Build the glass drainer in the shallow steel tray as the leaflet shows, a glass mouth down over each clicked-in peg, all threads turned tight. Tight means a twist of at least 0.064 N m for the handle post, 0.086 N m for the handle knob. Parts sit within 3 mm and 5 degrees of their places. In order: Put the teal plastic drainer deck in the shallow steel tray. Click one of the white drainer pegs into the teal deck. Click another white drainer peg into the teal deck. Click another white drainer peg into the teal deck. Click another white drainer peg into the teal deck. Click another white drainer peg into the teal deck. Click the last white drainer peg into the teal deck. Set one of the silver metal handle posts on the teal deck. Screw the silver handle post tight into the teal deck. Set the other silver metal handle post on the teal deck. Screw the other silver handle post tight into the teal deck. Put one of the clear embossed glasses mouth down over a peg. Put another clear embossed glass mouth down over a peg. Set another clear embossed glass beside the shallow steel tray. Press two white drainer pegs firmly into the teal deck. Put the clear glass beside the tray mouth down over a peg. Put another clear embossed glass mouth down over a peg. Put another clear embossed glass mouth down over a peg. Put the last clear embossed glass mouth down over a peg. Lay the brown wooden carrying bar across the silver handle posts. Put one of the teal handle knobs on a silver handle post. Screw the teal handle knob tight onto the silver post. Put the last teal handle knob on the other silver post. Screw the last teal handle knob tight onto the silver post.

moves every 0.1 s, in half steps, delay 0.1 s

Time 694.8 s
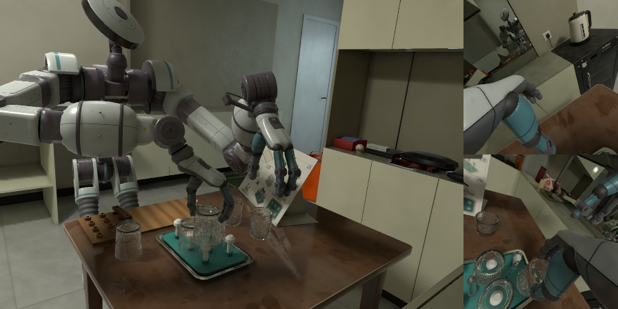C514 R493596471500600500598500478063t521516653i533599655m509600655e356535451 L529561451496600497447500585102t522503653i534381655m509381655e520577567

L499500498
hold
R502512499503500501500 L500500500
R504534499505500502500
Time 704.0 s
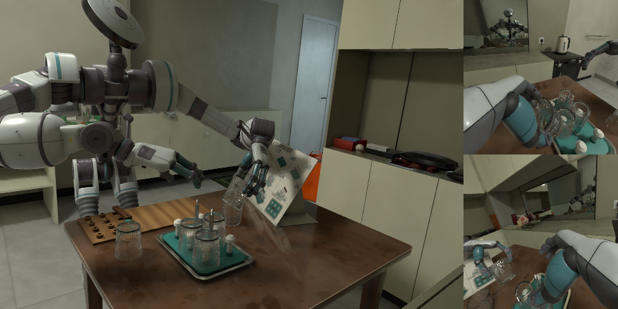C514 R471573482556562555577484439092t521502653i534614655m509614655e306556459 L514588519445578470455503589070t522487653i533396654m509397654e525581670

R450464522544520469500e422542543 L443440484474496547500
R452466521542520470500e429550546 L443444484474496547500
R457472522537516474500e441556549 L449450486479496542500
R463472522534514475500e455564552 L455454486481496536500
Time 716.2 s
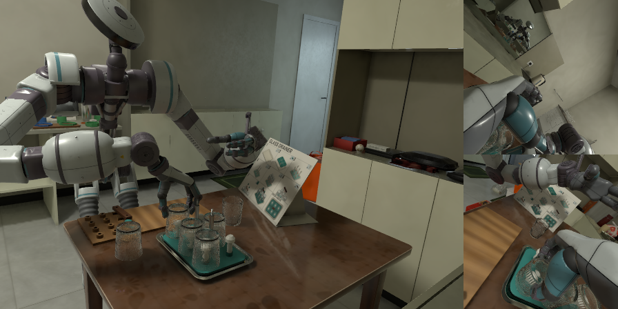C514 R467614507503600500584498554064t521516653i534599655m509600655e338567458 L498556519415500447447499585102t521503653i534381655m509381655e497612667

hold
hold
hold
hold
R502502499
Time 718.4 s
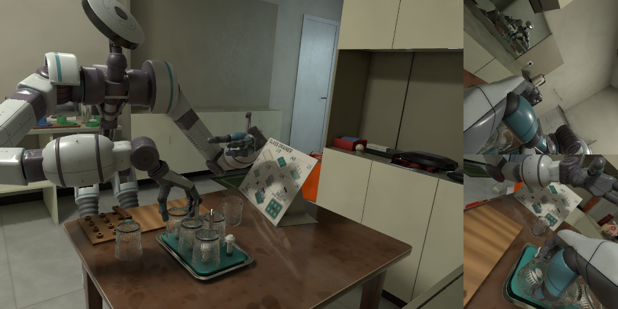C514 R467615507503600500584498554064t521516653i534599655m509600655e338567458 L498556519415500447447499585102t521503653i534381655m509381655e497612667

R498508501
R500508500
R500508500
R500498500
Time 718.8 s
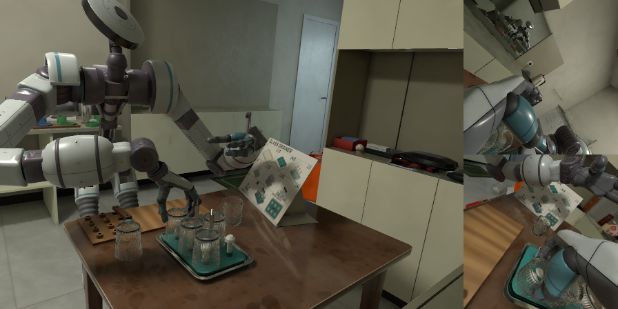C514 R467616507503600500584498554064t521516653i534599655m508600655e337568459 L498556519415500447447500585102t521503653i534381655m509381655e497612667

hold
hold
hold
hold
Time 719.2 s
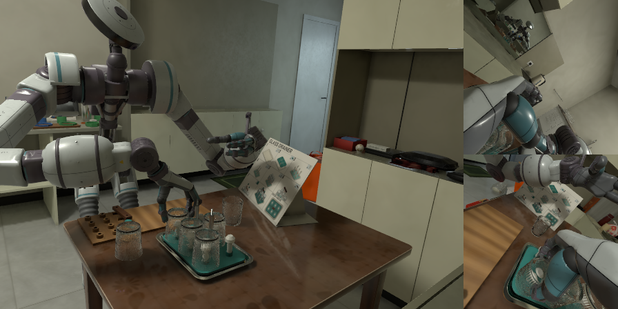C514 R467616507502600500584498554064t521516653i534599655m508600654e337568459 L498556519415500447447499585102t521503653i534381655m509381655e497612667

hold
R500496500
R500492500
R500490500
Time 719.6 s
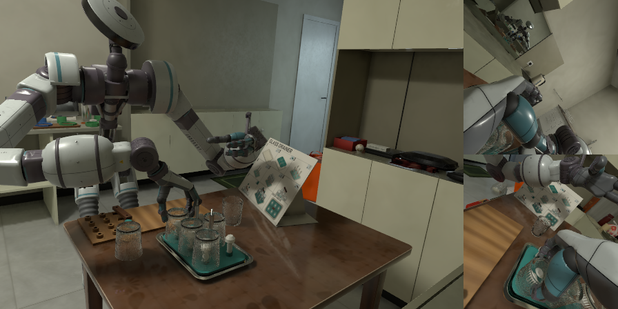C514 R467615507503600500584498554064t521516653i534599655m508600654e337568459 L498556519415500447447499585102t521503653i534381655m509381655e497612667

R502494499
R501500497
R501504497
R500508500
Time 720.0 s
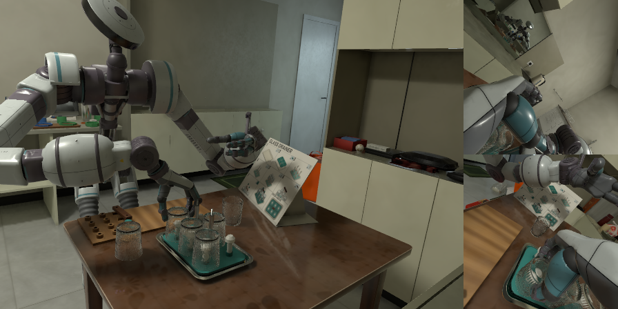C514 R467615506503600500584498554064t521516653i534599655m508600654e338568459 L498556519415500447447499585102t521503653i534381655m509381655e497612667

R501508502
R500508500
R500498500
hold
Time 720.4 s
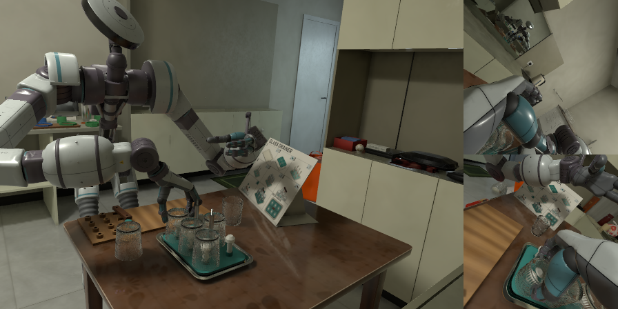C514 R467616506503600500584498554064t521516653i534599655m508600654e338568459 L498556519415500447447500585102t521503653i534381655m509381655e497612667

hold
hold
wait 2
R500500500t502519498i499492499m500490498
Rt501506500i500497500m500497500
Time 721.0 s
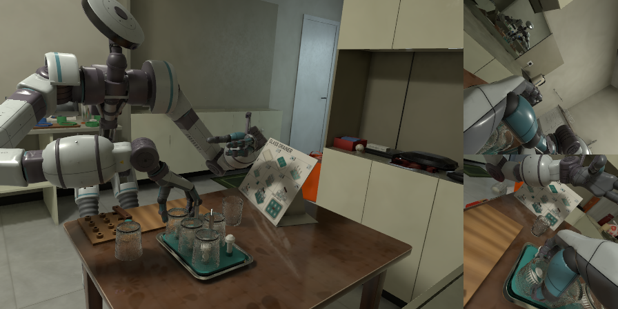C514 R467616506503600500584498554064t521516653i534599655m508600654e338568459 L498556519415500447447499585102t521503653i534381655m509381655e497612667

Rt500499500i500501500m500501500
hold
Ri500501500m500501500
Rt500499500i500501500
Rt500498500i500503500m500503500
Rt500493500i500507500m500507500
Rt500493500i500507500m500508500
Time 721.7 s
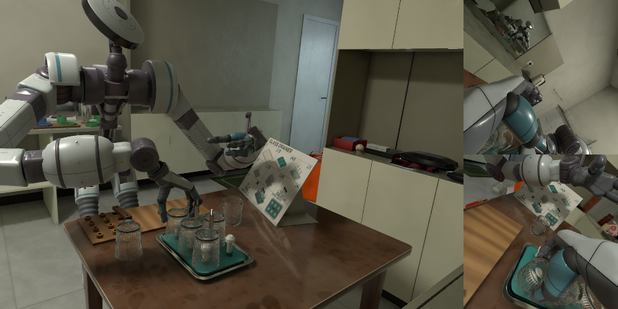C514 R467616506503600500584498554071t522512653i534603655m509604655e338568459 L498556519415500447447499585102t521503653i534381655m509381655e497612667

Rt500495500i499505500m500504500
hold
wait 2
R500498500
hold
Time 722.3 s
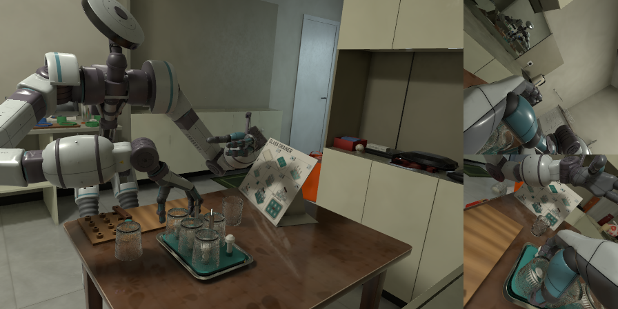C514 R467616506503600500584498554082t521506653i533609655m509609655e338568459 L498556519415500447447499585102t521503653i534381655m509381655e497612667

hold
R500498500
hold
R500496500
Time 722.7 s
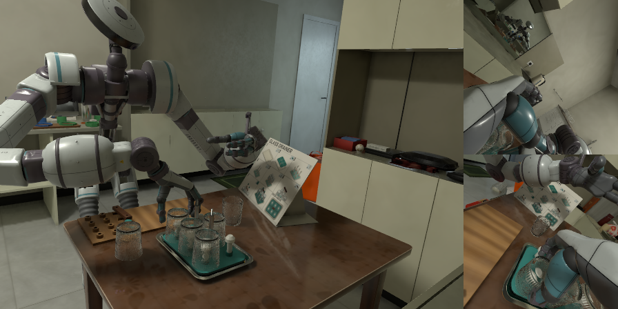C514 R467615506503600500584498554082t521506653i533609655m509609655e338568459 L498556519415500447447499585102t521503653i534381655m509381655e497612667

R498480501
R497462499
R489454493
R480454486
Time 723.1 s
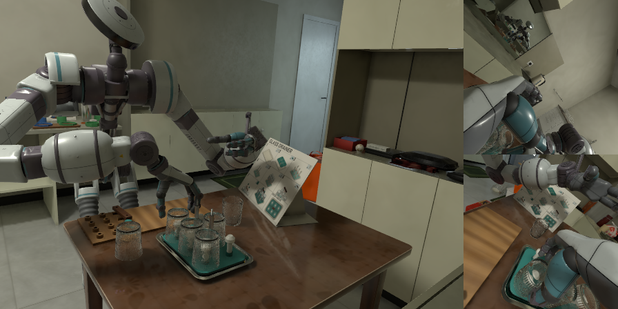C514 R466609506503600500584498554082t521506653i533609655m509609655e337565457 L498556519415500447447499585102t521503653i534381655m509381655e497612667

R463458475
R449462469
R445466464e439470494
R448470467e444470497
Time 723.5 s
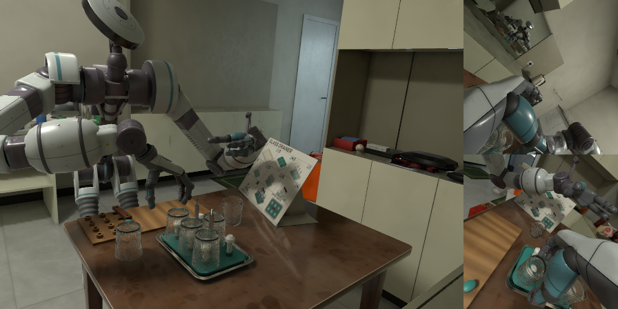C514 R457600500503600500584498554082t521506653i533609655m509609655e326560456 L498556519415500447447499585102t521503653i534381655m509381655e497612667

R461476474
R475484483
R488494491
hold
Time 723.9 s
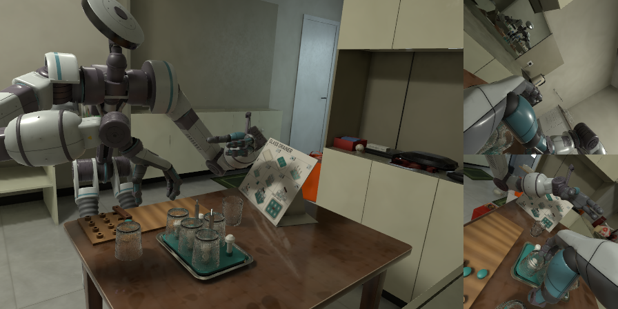C514 R450597496503600500584498554082t521506653i533609655m509609655e319556456 L498556519415500447447499585102t521503653i534381655m509381655e497612667

R500500500
hold
R500498500 L500498500
R500490500e500508506 L500488500e503488501
R501474497e503512516 L500472500e503472503
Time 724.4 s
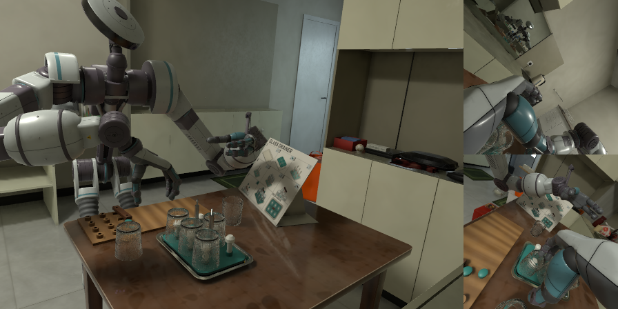C514 R450596496503600500584498554082t521506653i533609655m509609655e320557457 L498556519415500447447499585102t521503653i534381655m509381655e498611667

R501456497499500498500e503502520 L500456500499500498500e503458501
R500446500e505488520 L500446500497500499500e505450502
R500440500497500499500e506480517 L498440501e509446501
R500448500e506476517 L501448502e504450501
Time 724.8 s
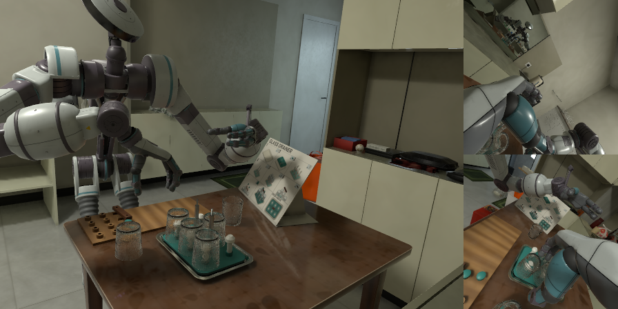C514 R451586496504600500584497554082t521506653i533609655m509609655e321555461 L498545519415499447447501585102t521503653i534381655m509381655e499601667

R500454500e503470516 L501454502e500454500
R502458499e502468516 L500458500e496456499
R502458499e502466518 L500458500e494456500
R500460500e499468522 L500460500e494454500
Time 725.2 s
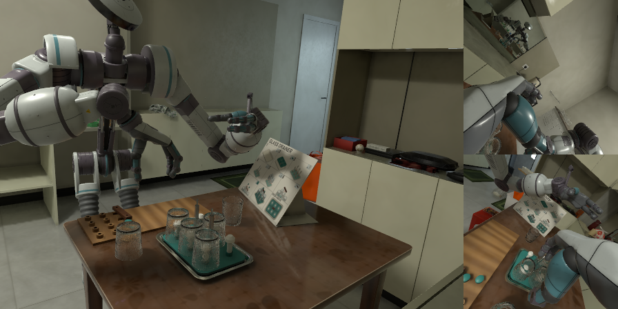C514 R451575495504600499584497554082t521506653i533609655m509609655e321548465 L498535520415499447447501585102t521503653i534381655m509381655e499592667

R498464501e499470526 L500464500e492454503
R498472501e497474529 L500472500e489458504
R499490503501502502500e498484530 L500490500503500501500e485466505
R499506503503502503500e502506523 L500508500
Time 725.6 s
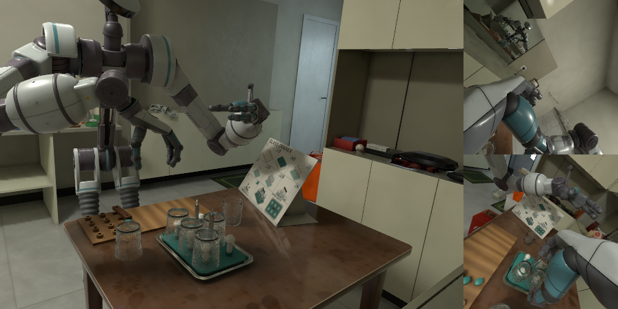C514 R451568495504600499584497554082t521506653i533609655m509609655e321543470 L498527520415499447447501585102t521503653i534381655m509381655e496583667

R499508503e501512510 L502510499
L501504497502500499500
hold
hold
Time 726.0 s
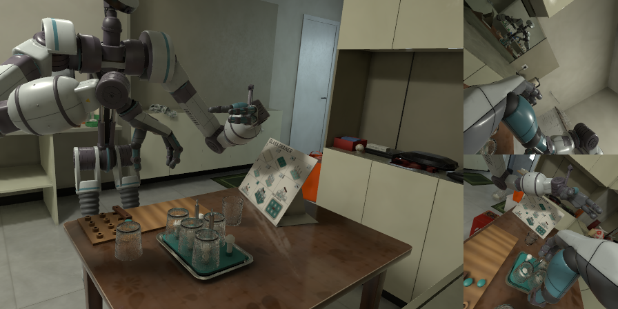C514 R450569496503600500585498553082t521506653i533609655m509609655e321545472 L498529519415500447447499585102t521503653i534381655m509381655e496582668

R487484494 L485512495503502490500t500498500i500502500m500502500
R475464483 L471524485504506482500t500495500i500505500m500505500
R461444474 L456538473507510472500t500494501i500503501m500503500
R451434469 L447552466510512462500t500499500i500501500m500501500
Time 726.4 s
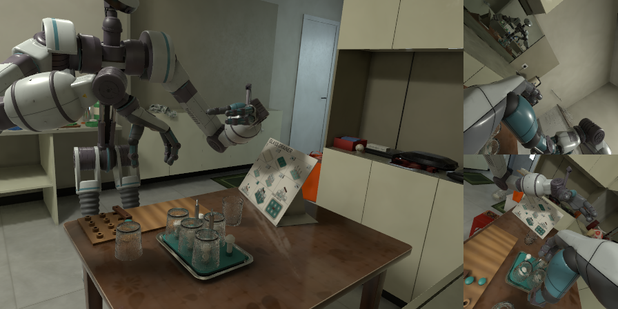C514 R447565494503600500585498553082t521506653i533609655m509609655e317541471 L494533517414509450450502587095t521500653i534384655m509384655e499581666

R444426462 L438560463512514456500t500499500i500501500m500501500
R442424463 L434564462513514453500t500491500i500505500m500505500
R442422463 L433564460513514453500t500501500i500500499m500501500
R442420463 L433566460513514453500t500497500i500502500m500502500e529486449
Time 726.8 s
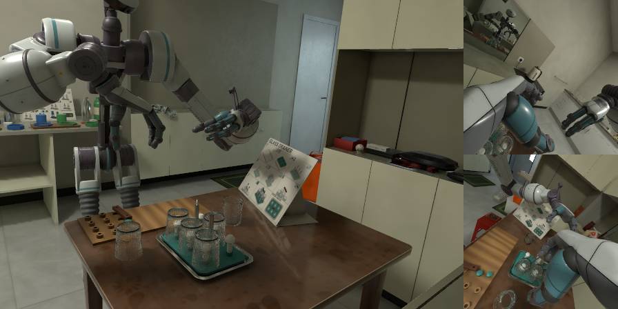C514 R435549486503600500585497553082t521506653i533609655m509609655e307532469 L480548510417540461461510592087t521494654i534387655m509387655e506576660

R442422461 L431566461513514453500t500504500i500498500m500498500e521494440
R442422463 L430566459515514452500m500499500e516500431
R448432467 L428566460515514452500
R458442472 L428566460513514453500
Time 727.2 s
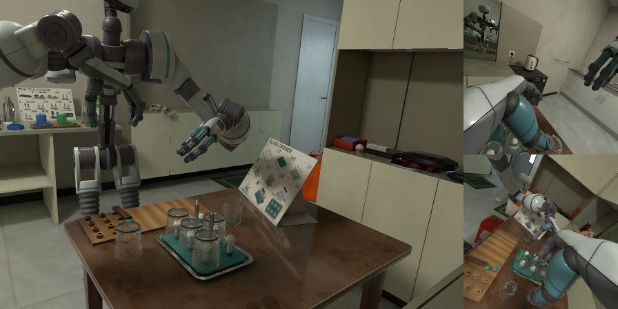C514 R422532479503600500585497553082t521506653i533609655m509609655e299524469 L466564502433570474475512596091t521497654i534386655m509386655e509576645

R470462481 L428568460513514453500
R481474488 L427568460513514453500
R491486493 L427568460513514453500
L427570460513516453500
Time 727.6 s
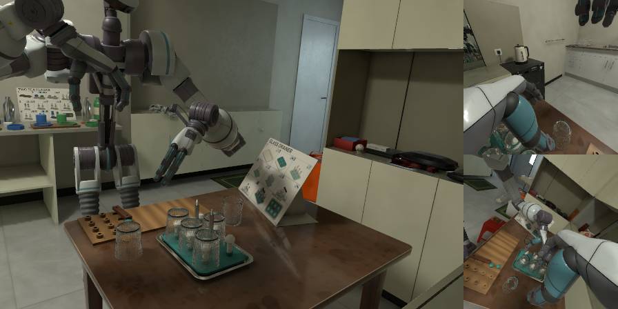C514 R416524475503600500585497553082t521506653i533609655m509609655e296521469 L451580494459590487489509599092t521498654i534386655m509386655e507579626

L424570459513516453500
L427568462512514456500
L441558470508512463500
L459546481505510473500
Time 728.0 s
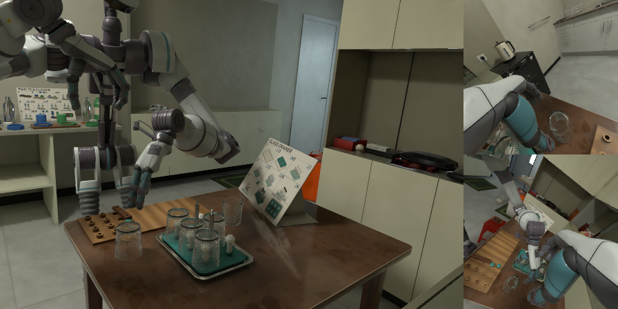C514 R416524475502600500585498553082t521506653i533609655m509609655e296521469 L437595486490600498502502600092t521498654i534386655m509386655e499582606

L478540491504504486500
L492538496
L498524501500500500500
L500508500
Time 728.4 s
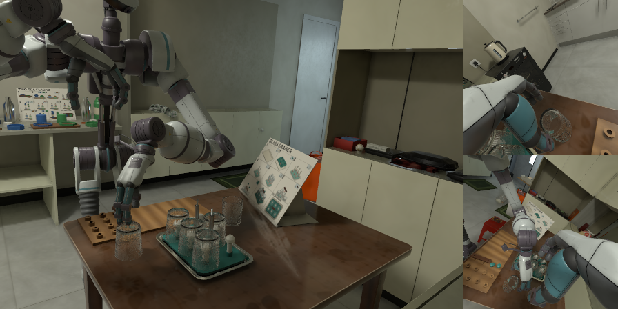C514 R416524475503600500585498553082t521506653i533609655m509609655e296521469 L433604484500600501505499600092t521498654i534386655m509386655e496583604

hold
hold
L499518496
L495536493
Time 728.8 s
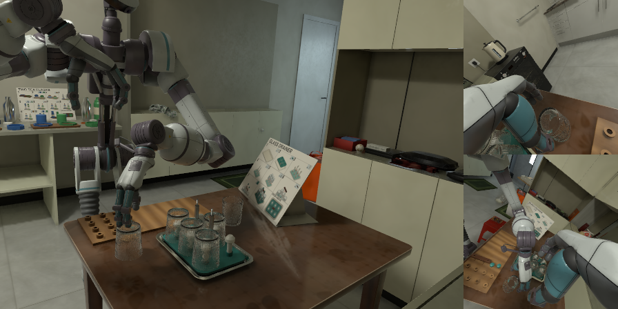C514 R416524475503600500585498553082t521506653i533609655m509609655e296520469 L433605484500600500505500600092t521498654i534386655m509386655e495584604

L495544493
L497542497
L500538500
L501532502
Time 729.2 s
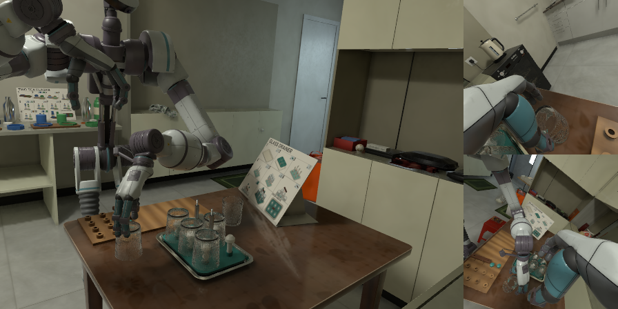C514 R416524475503600500585498553082t521506653i533609655m509609655e296521469 L432614483500600500505500600092t521498654i534386655m509386655e493586606

L500518500
hold
hold
Lt500501500i500501500m500502500
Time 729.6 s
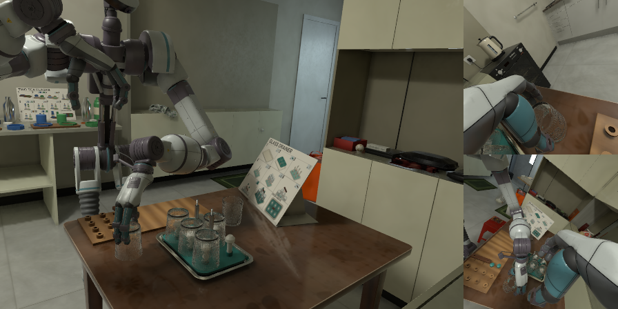C514 R416524475503600500585498553082t521506653i533609655m509609655e296520469 L432617483500600500505500600092t521498654i534386655m509386655e493587607

Lt500497500i500504500m500505500
Lt500494500i500508500m500508500
Lt500491500i500510500m500510500
Lt500491500i500511500m500511500
Lt500491500i500511500m500511500
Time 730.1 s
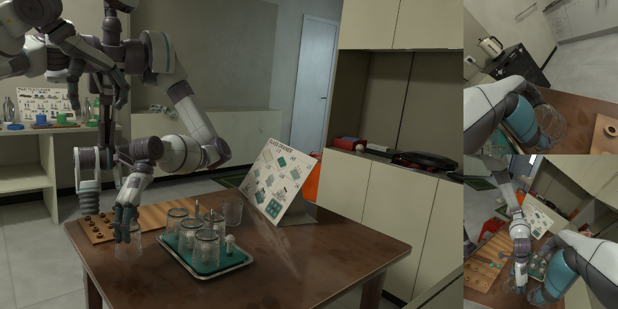C514 R416524475503600500585498553082t521506653i533609655m509609655e296521469 L432617483500600500505500600076t521491654i533395655m509395655e493587607

Lt500491500i500505500m500505500
Lt500503500i500500499m500501500
Lt501494500i500503500m500504499
Lt501485499i499508499m500508498
Lt501477497i499512499m500511497
hold
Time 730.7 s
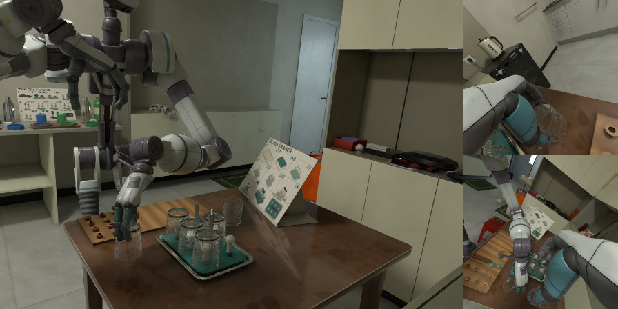C514 R416524475503600500585498553082t521506653i533609655m509609655e296521469 L432617483500600500505500600065t521487654i533402654m509402654e493587607

Lt501476497i499513499m500513498
Li499514499
Lm500514497
L500496500t501476497
L500476500
L504450499
